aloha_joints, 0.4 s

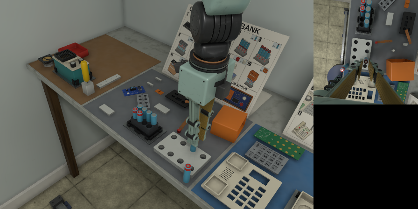R joints 35 34 123 0 23 -35, 543 -364 82, 0 0 -100, 0 -100 0, 23. Torso joints 150. Camera 261 115 643, 52 -57 -64, -73 -69 1
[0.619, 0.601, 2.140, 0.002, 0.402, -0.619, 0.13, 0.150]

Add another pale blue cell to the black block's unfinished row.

[0.619, 0.591, 2.139, 0.002, 0.412, -0.619, 0.06, 0.150]
